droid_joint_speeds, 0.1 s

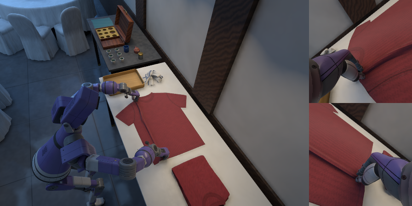R joints -43 139 43 92 58 -33 76, 621 -233 16, 0 0 -100, 100 0 0, 0, tips 16 37 125, 21 51 126, 9 52 126, -12 47 122. L joints 87 59 -61 80 60 -52 22, 622 371 16, 0 0 -100, -100 0 0, 0, tips 15 -38 125, 21 -53 126, 5 -53 126, -13 -48 122. Torso joints 380. Base. Camera 236 -838 1416, 29 60 -75, 92 -39 4

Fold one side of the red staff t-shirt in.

[0.00, 0.00, 0.00, 0.00, 0.00, 0.00, 0.00, 1.00, 0.000, 0.000, 0.000, 0.000, 0.000, 0.000, 0.000, 0.000, 0.000, 0.000, 0.000, 0.000, 0.00, 0.00, 0.00, 0.00, 0.00, 0.00, 0.00, 1.00, 0.000, 0.000, 0.000, 0.000, 0.000, 0.000, 0.000, 0.000, 0.000, 0.000, 0.000, 0.000, 0.000, 0.000, 0.000, 0.00]
